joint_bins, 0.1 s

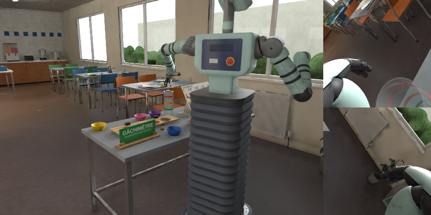R joints 9 31 11 125 72 -120 53, 408 -340 372, 0 1 -100, 100 0 0, 81, tips 13 -23 96, 18 102 96, 3 102 98. L joints 48 81 -88 61 77 -36 83, 427 687 258, 0 0 -100, -56 -83 0, 81, tips 13 23 97, 18 -102 96, 3 -102 98. Torso joints 434. Base. Camera -1374 -498 621, 79 56 -25, 57 -82 -1

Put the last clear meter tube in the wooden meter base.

128 128 128 128 128 128 128 255 128 128 128 128 128 128 128 128 128 128 127 128 127 129 128 127 255 128 128 128 128 128 128 128 128 128 128 128 128 128
